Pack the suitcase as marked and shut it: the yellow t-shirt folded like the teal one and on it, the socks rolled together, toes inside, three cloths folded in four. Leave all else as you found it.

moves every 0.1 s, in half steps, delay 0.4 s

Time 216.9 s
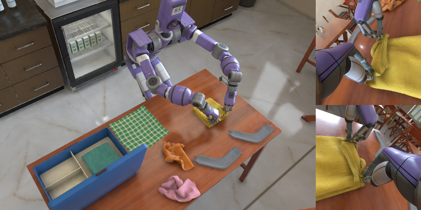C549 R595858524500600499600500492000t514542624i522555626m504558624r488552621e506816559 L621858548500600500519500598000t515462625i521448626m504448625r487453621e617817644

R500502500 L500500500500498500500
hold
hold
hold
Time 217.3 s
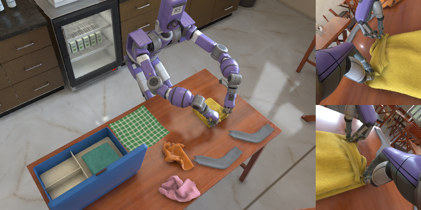C549 R595860524500600499600500492000t514542624i522555626m504558624r488552621e507817559 L621861547500600500519500598000t515462625i521448626m504448625r487453621e617818643

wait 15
Rt502512495i499492497m501499500r499501501 Lt502485494i499510496m500502498r500499501
Rt501501499i499500499m501503501r499507501 Lt501495497i500500499m500495499r500491501
Rt501488500i499509500m500507501r500511500 Lt500507499i500488501m500488500r500484501
Rt501484500i500512500m500508501r500515500 Lt500512500i499485500m500488500r500482500
Rt501483500i500512500 Lt500514501i499483500m500489501
Rt500491500i500506500 Lt500508501i500492499r500493499
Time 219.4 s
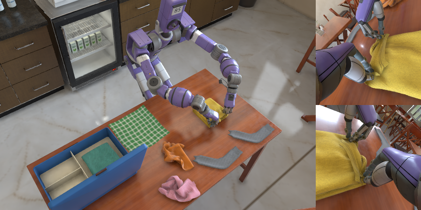C549 R595861524500600499600500492000t514542624i521555625m504559625r487553622e506817559 L621860547500600499518501598000t515462625i521448626m504447625r487451622e617818644

Rt500497500 Li500498499
hold
R500498500 Lt500499500i500501500
R500496500 L501498498
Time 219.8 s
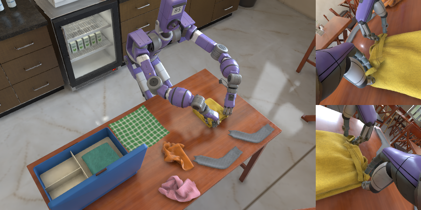C549 R595861524500600499600500492026t515526624i521567625m504567626r487568622e506817559 L621860547500600500518500598027t515474625i521431626m504433625r487433622e617818644

R501494498 L503494499
R501492498 L503492499
R501490498 L503490499
R501486498 L502486501
R498482499 L502484501
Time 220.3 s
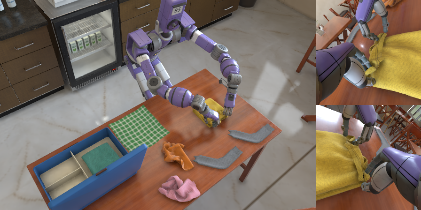C549 R595860524500600499600500492027t515526624i521568625m504567626r487568622e506817559 L622860547500600500518500598026t515474625i521433625m504433625r487432621e617818643

R496480500500502500500 L503482503500498500500
R488478502500504500500 L501478509
R483474506500504500500 L500472515500496500500
R476468512500504500500 L499466519500496500500
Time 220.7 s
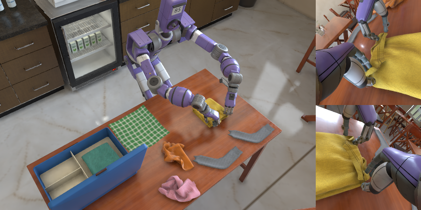C549 R595858523500600499600500492027t515526624i521568625m504567626r487568622e507815559 L622858547500600499518501598026t515474625i521433625m504432625r487432621e617816643

R470464516500504500500 L497462523500496500500e520482525
R471466514500504500500 L497466524500496500500e520480525
R476472512 L498472521
R485480509 L499482513500498500500
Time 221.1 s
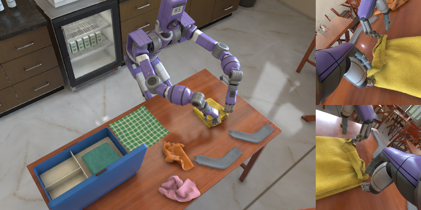C549 R593853524500600499599500489027t515526624i521568625m504567626r487568622e503814558 L622853549500600499516501599026t515474625i521433625m504432625r487432621e619815645

L500494504
hold
hold
hold
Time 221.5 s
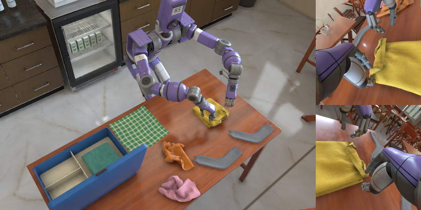C549 R587846527501600499599499487027t515526624i521568625m504567626r487568622e495812555 L622846554500600499514501599026t515474625i521433625m504432625r487432621e623811650

R508500507500506496500t500495500i500505500m500506500r500506500 L507500509500502500500t500505500i500495500m500496500r500495500
R519500516496512490500t500494500i500507500m500507500r500507500 L514498519499504502500t500507500i500493500m500493500r500493500
R527502524493518486500t500494500e484506498 L522498526497506501500
R532504528492522482500i500503500e486508498 L527498530496508500500
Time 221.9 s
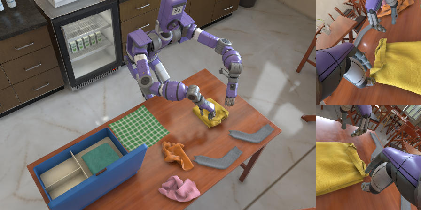C549 R586845527501600499599499487027t515526624i521568625m504567626r487568622e494812555 L622845555500600499513501599026t515474625i521433625m504432625r487432621e623811651

R532504528491522479500 L527498530496508500500
R528504526491522479500 L524496527497508501500
R525508523493522480500 L520498525497508501500
R524506521493522480500 L519498523497506501500
